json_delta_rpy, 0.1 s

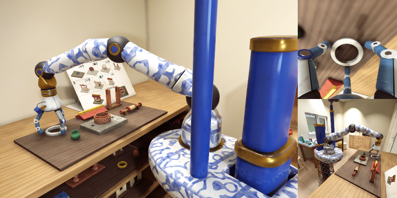R 541 376 889, -1 -1 -100, 97 25 -1, 97, tips 0 -57 147, 49 28 146, -49 28 146. Base. Camera -414 589 1287, 76 -58 -30, -61 -79 -3

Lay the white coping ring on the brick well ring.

{"arm": {"grip": 0.69}}
